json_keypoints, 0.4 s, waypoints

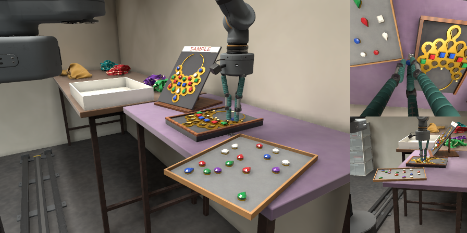R 649 -41 71, -1 0 -100, -75 67 1, 16. Camera 98 -652 325, 46 84 -30, 87 -49 -3
{"arm": {"points": [650.5, -41.6, 190.7, 662.3, -53.5, 70.5, 635.4, -29.4, 70.9]}}

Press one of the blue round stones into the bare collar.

{"arm": {"points": [702.9, 9.9, 186.8, 712.7, -0.4, 66.7, 691.4, 20.2, 66.9]}}
